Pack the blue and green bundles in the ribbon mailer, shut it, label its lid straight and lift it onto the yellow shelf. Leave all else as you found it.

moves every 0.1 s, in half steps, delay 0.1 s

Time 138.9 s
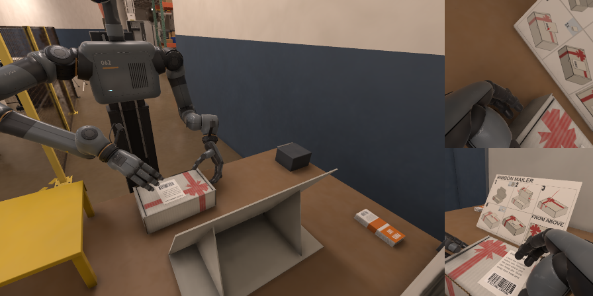C530 R439609391550582529566486426073t517502623i528591625m506592625r483592621e315545399 L485621412450545426423438515073t517498624i528409625m506409625r483409621e451602531

R485496484531536492500e483514514
R485494484532536494500
R486496485530536495500
R486496485529536493500
R484496486531536492500
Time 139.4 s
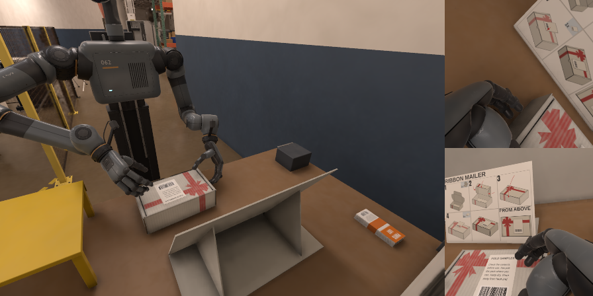C530 R435607387565569531536508407073t517502623i528591625m506592625r483592621e310548402 L485621412450545426423438515073t517498624i528409625m506409625r483409621e451601531

R483496485532538494500
R486494485532538494500e492502505
R486494485530536495500
R486496485530536495500
R487494487531536492500e489530519
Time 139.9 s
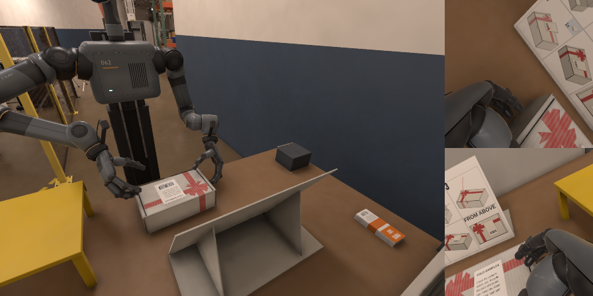C530 R432605382579556524503535406073t517502623i528591625m506592625r483592621e306550405 L485621412450545426423438515073t517498624i528409625m506409625r483409621e451602531

R485496488531536492500e488544526
R484498486532536494500e491548527
R491520489526532495500e500564533
R496560493518524495500e511590550
R501580497511514498500e517592556
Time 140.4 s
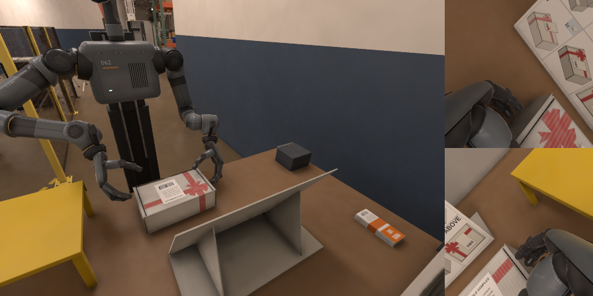C530 R429608379588546511479559422073t517502623i528591625m506592625r483592621e304561411 L485621412450545426423438515073t517498624i528409625m506409625r483409621e451602531

R503572501504506500500e518574550
R503546501e513546535
R501522502e505520516
hold
hold
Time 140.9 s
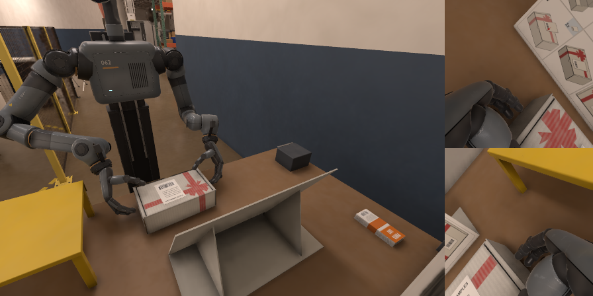C530 R429621379589545509476562425073t517502623i528591625m506592625r483592621e308577422 L485621412450545426423438515073t517498624i528409625m506409625r483409621e451602531

hold
hold
hold
R499498498
L498498501
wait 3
R506500506 L487500494
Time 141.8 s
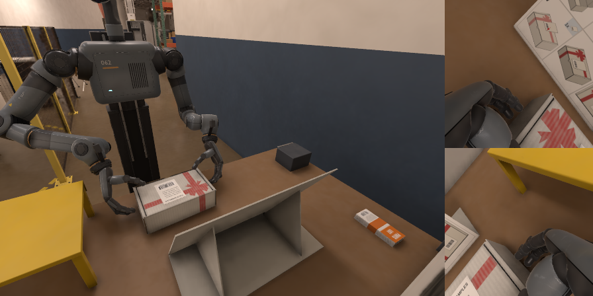C530 R429621379589545509476562425073t517502623i528591625m506592625r483592621e307577422 L485621412450545426423438515073t517498624i528409625m506409625r483409621e451602532

R512500511 L475500490
R516500514 L474500488
R518500512 L478500488
R518500510 L482500490e501500497
R519500511m500498500 L479500490e508498502
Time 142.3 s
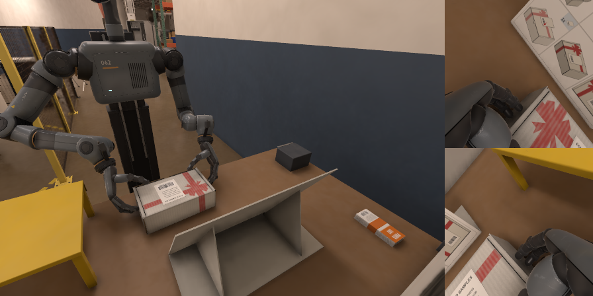C530 R432621381589545508475562425075t517502623i528592625m506593625r483592621e310579422 L480621410450546426422439514074t517498624i528408625m506407625r483409621e448602530

R521500510i500498500m500496500 L480502487i500502500m500504500e506498498
R519500511e513516509 L481500486i500504500m500506500
R518486510i499495500m500492501e510518515 L482488488i499506500m500508501
R516466511i499493500m500491501r500498501e506508506 L482468488m500509501
R516442511i499492501m500489501e502492489 L484444489i499508501m500511501
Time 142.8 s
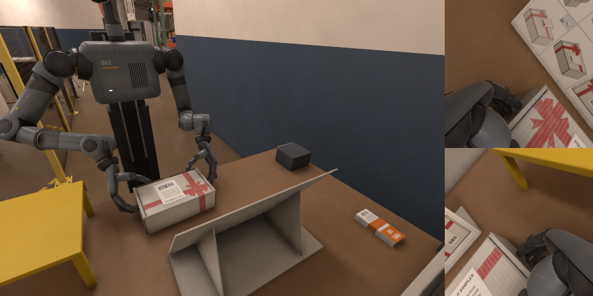C530 R433620381588547506473560425079t517502623i528596624m506598624r483594621e312582424 L479620410452547426421440512079t517498624i528404624m506402624r483407621e450602530

R515428512i499491501m500487501r500496501e500484481 L483428492i499509501m500513501r500503500
R515418512i499490501m500486500e502480477 L483420492i499510501m500514501
R515414512i499490501m500485500r500496500e503480475 L482416490i499511502m500515501r500503500
R515412512i499489501m500484500r500496500e505480475 L484416489m500515501r500503500
R516414514m500484500r500496500e507478474 L482416490i499511501m500516500r500503500
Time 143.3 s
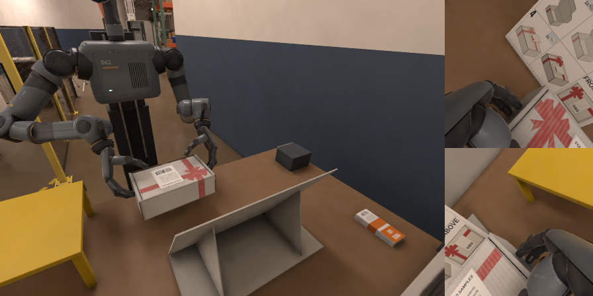C530 R433602381588548506472560425077t517502623i528594624m506597624r483593621e311577419 L479601410453548426421440511077t517498624i528406624m506403624r483408621e454601526

R516412514i499489501m500484500 L480414491m500516500
R516414514m500483500 L479418490496508505500i499511501m500517500
R516426514i499490501m500483500 L481428489m500517500
R519444514m500482500 L481444489e529488472
R519466514i499490501 L481468489i499510500m500518499r500500501e523490488
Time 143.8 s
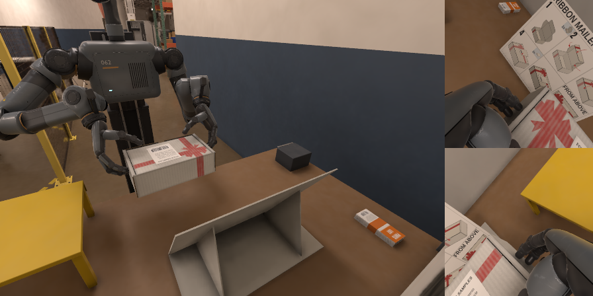C530 R432580381588548505472560425075t517502623i528592624m506594624r483591621e313571412 L480580410453548426421440511075t517498624i528408625m506406625r484410621e460599515

Rm500482500 L479488490
R517494515i499490501r500499500 Li499510500m500518499r500499500
Rm500481499 Lm500518499
Ri499490501 Lm500519499
Rm500480499
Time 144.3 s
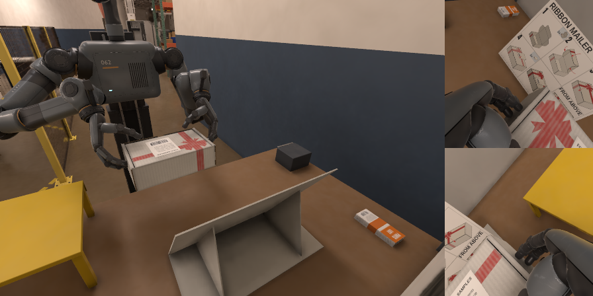C530 R432576381588548505471560425074t517502623i528591625m506594625r484590621e314570411 L480576410454548425421440511074t517498624i528409624m506407624r483409621e464598514

R509498511r500501500 L469500482i499509501m500519499
R486498497 L445500466495510508500
R460496483503496491500i499491501m500480499e451484520 L424498452494512506500m500520499
R446498475503498491500r500501500 L407498441496512505500
R439498472m500479498 L401498438496512505500m500520499e495494458
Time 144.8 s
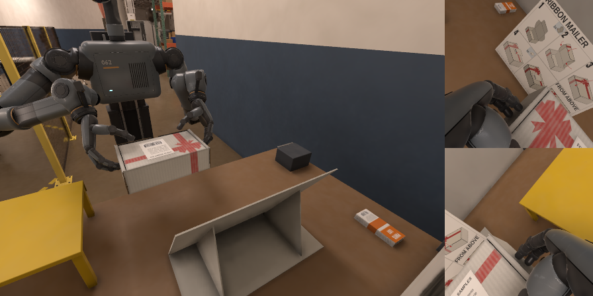C530 R426576377588548504471560426074t517502623i528591625m506593625r483591621e307567413 L474576406452548426421440512073t517498624i528409625m506407624r483409621e463598511

R440498470503496493500 L399498439495512508500e511486462
R441498471503498493500i499491500 L402500440495512508500m500520499e502488458
R442498473502498492500 L402500440495514508500e497486454
R440498470503498491500m500478498 L399500439i499508501m500521499e505482452
R439498468503498491500 L397498440494512506500e508478450
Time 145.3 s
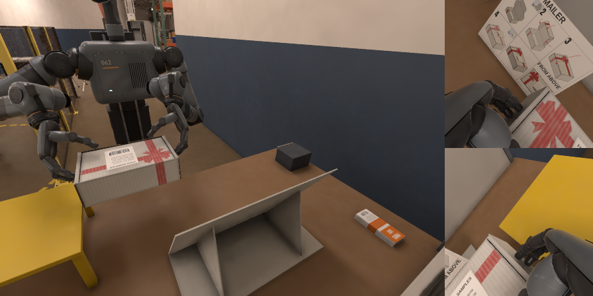C530 R404577365588548501468560427074t517502623i528590625m506593625r483591621e291559423 L454576391450548428421440515073t517498624i528410625m506407624r483409621e464594500

R442498469503498493500i499492500 L397498440494514506500e507474448
R443498470503498493500i499493500 L398500442495514508500e502470444
R443498470502498492500 L398500442i499508500m500522498e501466442
R443498467502498492500 L397498443495512508500e503458438
R443498467502498492500m500477497 L397498443495514508500e492462439
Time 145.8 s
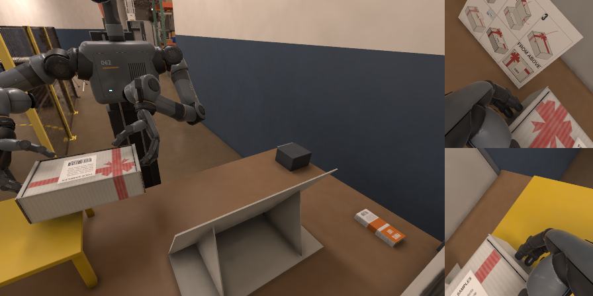C530 R383577353588548497465560428073t517502623i528590625m506593624r483591621e282554432 L433577377447548430422440518073t517498624i528409625m506407625r483409621e467586486

R443500467502498492500 L399498443495514508500e468472442
R443500467502498492500i499494501 L398496445495514508500m500523498e453476445
R443498467502498492500m500478498 L395494444e446474446
R443498467502498492500i500495501 L395496444495512508500e444472450
R442500466502500492500i500496500 L395496444495514508500i499507501e449462450
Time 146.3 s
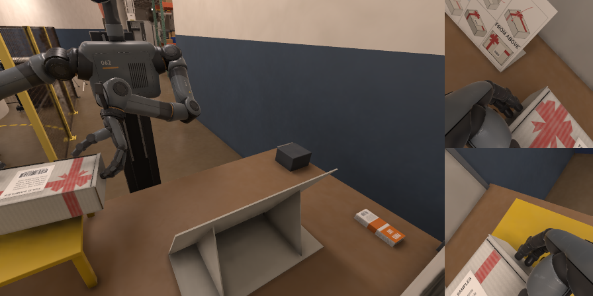C530 R361577341588548494462560430072t517502623i527589625m506592624r483591621e278553438 L413577363444548432423440521073t517498624i528410625m506408625r483409621e461577471

R448504467 L398498449e468448450
R458510472503498493500 L408506457495512508500e480444454
R475516480 L426514467m500523497e487452465
R498524494i500497500 L448522481i499506500e494472483
R517530504 L464526492e495496496
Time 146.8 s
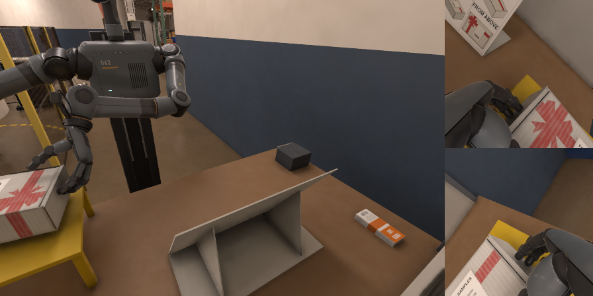C530 R342579331587548491460560431073t517502623i527590625m506592624r483591621e278553438 L395580350442548435423441524073t517498624i528410625m506408625r483409621e454564459

R524530508i500497501 L473526498e495508503
R524524508 L473520498497508509500
R524512508i500497501 L471508500
R524504508502496492500m500477498 Li500503500m500521498
Li500502501
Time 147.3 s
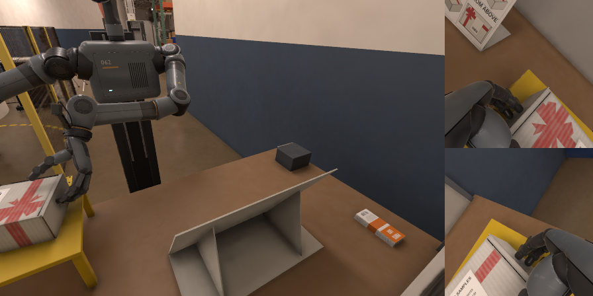C530 R341586330587548491460560431073t517502623i528591625m506592624r483591621e279555439 L394586350442548434423441525070t517498624i527412625m506410624r483409621e454564459

Ri500497500 Li500501501m500519499
R520502506t500496500i500502500m500481499r500504500 L476502499t500503500i500496501m500515500r500496500
R506502501t500490500i501509500m500487501r499510500 L489502505t500509500i501491501m500508502r499491500
R491502497t500486499i501512500m500494503r499513500 L504500509t500514498i501486499m500503502r499489500
R477498494i501510499m500498503r499509500 L519498514t500511498i501487498m500497503r499488500
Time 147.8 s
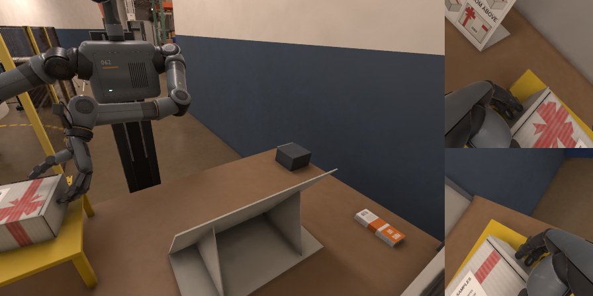C530 R341586330588547491460560431079t517497623i528594625m506590625r483596621e279555439 L394586350441547435424440526076t517502624i528407626m506412625r483405621e455565459

R465486501i501507498m500506502r499506500 L526488526i501491498m500491502r499493500
R457466523m500515499 L520468546m500484499
R454452544m500517498 L508454561m500485498r500499500e536506519
R455446553m500513497 L501446568m500490497e534502516
R459450548 L500450562
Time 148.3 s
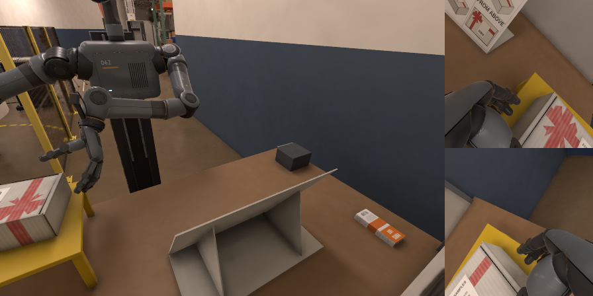C530 R331580334589545493463562431096t517487622i529603624m506600627r482607621e276555444 L399580360438545436427438528096t517513622i529394623m506398626r482393621e463568465

R471462536500498500500 L501462547m500498499
R481476522 L500476529
R492488510 L500490512
L499496503
R500500500
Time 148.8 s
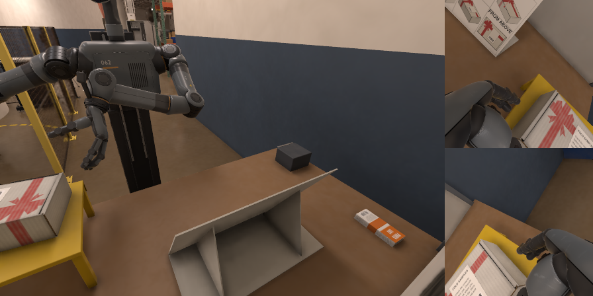C530 R324571343589545493463562431096t517487622i529603624m506607625r482607621e274554452 L398571371438545436427438528096t517513622i529394623m506393624r482393621e467569467

hold
hold
hold
hold
hold
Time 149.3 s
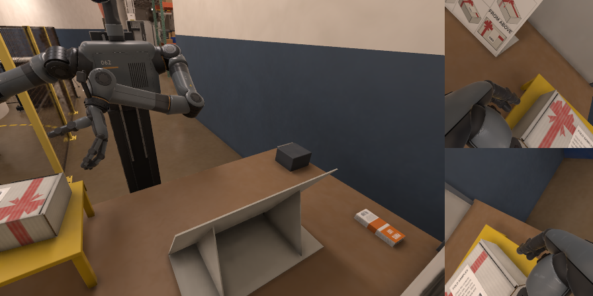C530 R324571343589545493463562431096t517487622i529603624m506607625r482607621e274554452 L398571371438545436427438528096t517513622i529394623m506393624r482393621e467569467

hold
hold
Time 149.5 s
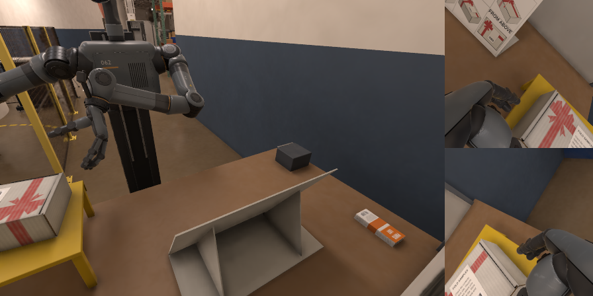C530 R324571343589545493463562431096t517487622i529603624m506607625r482607621e274554452 L398571371438545436427438528096t517513622i529394623m506393624r482393621e467569467

hold
hold
hold
hold
hold
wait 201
done
